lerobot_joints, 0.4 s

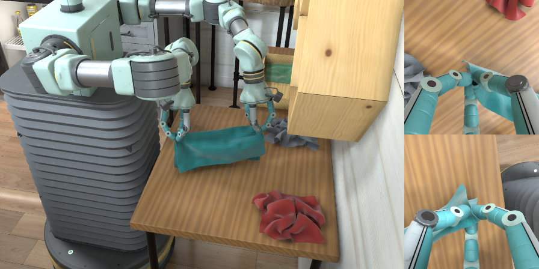R joints 107 23 -109 127 -115 108 105, 360 -143 126, -1 -31 -95, -76 62 -19, 1, tips 0 -10 145, 7 4 144, -7 3 144. L joints 95 8 -98 76 -113 80 -55, 595 -60 127, 21 -23 -95, -20 -96 19, 1, tips 0 11 145, 5 -4 143, -6 -5 144. Torso joints 262. Base. Camera 621 -1022 846, -16 77 -62, 98 21 0
{"right_j1.pos": 106.9, "right_j2.pos": 23.3, "right_j3.pos": -108.7, "right_j4.pos": 126.8, "right_j5.pos": -115.4, "right_j6.pos": 108.2, "right_j7.pos": 105.4, "right_grip.pos": 1, "right_thumb_x.pos": 0.0, "right_thumb_y.pos": -10.0, "right_thumb_z.pos": 144.6, "right_index_x.pos": 7.0, "right_index_y.pos": 4.2, "right_index_z.pos": 144.0, "right_middle_x.pos": -7.2, "right_middle_y.pos": 3.5, "right_middle_z.pos": 143.9, "left_j1.pos": 95.3, "left_j2.pos": 8.0, "left_j3.pos": -97.6, "left_j4.pos": 75.7, "left_j5.pos": -112.7, "left_j6.pos": 79.8, "left_j7.pos": -54.6, "left_grip.pos": 0, "left_thumb_x.pos": 0.0, "left_thumb_y.pos": 10.6, "left_thumb_z.pos": 145.0, "left_index_x.pos": 5.3, "left_index_y.pos": -4.5, "left_index_z.pos": 143.3, "left_middle_x.pos": -5.6, "left_middle_y.pos": -4.6, "left_middle_z.pos": 143.5, "t1.pos": 261.8, "forward.pos": 0.0, "left.pos": 0.0, "turn_left.pos": 0.0}

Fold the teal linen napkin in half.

{"right_j1.pos": 103.3, "right_j2.pos": 14.2, "right_j3.pos": -108.6, "right_j4.pos": 124.5, "right_j5.pos": -117.5, "right_j6.pos": 110.0, "right_j7.pos": 114.1, "right_grip.pos": 0, "right_thumb_x.pos": 0.0, "right_thumb_y.pos": -1.4, "right_thumb_z.pos": 140.2, "right_index_x.pos": -3.6, "right_index_y.pos": -2.1, "right_index_z.pos": 137.6, "right_middle_x.pos": 4.8, "right_middle_y.pos": -2.2, "right_middle_z.pos": 136.6, "left_j1.pos": 91.9, "left_j2.pos": 15.2, "left_j3.pos": -96.4, "left_j4.pos": 82.9, "left_j5.pos": -113.3, "left_j6.pos": 75.0, "left_j7.pos": -55.3, "left_grip.pos": 0, "left_thumb_x.pos": 0.0, "left_thumb_y.pos": 0.7, "left_thumb_z.pos": 139.9, "left_index_x.pos": -3.8, "left_index_y.pos": 2.2, "left_index_z.pos": 136.7, "left_middle_x.pos": 4.7, "left_middle_y.pos": 3.1, "left_middle_z.pos": 136.5, "t1.pos": 261.8, "forward.pos": 0.0, "left.pos": 0.0, "turn_left.pos": 0.0}
